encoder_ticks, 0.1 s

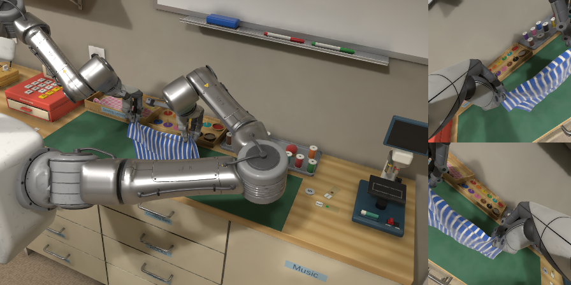R joints 62 86 -44 124 -106 72 -129, 529 -276 177, 3 1 -100, 99 10 3, 0, tips 17 42 135, 27 55 136, 6 58 136, -11 51 132. L joints 110 36 -92 128 63 -80 115, 530 -79 178, 4 0 -100, -99 11 -4, 0, tips 19 -50 132, 25 -62 136, 6 -57 135, -11 -54 131. Torso joints 607. Base. Camera -388 -719 851, 77 30 -56, 40 -91 7
2752,3028,1550,3455,840,2868,581,0,17,42,135,27,55,136,6,58,136,-11,51,132,3297,2452,1006,3500,2769,1141,3359,0,19,-50,132,25,-62,136,6,-57,135,-11,-54,131,607,0,0,2048

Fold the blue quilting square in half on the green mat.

2747,3014,1541,3453,818,2876,603,0,22,79,116,19,34,126,6,45,130,-11,52,132,3290,2445,1004,3480,2774,1140,3359,0,22,-76,118,21,-41,127,6,-49,130,-11,-54,131,607,0,0,2048
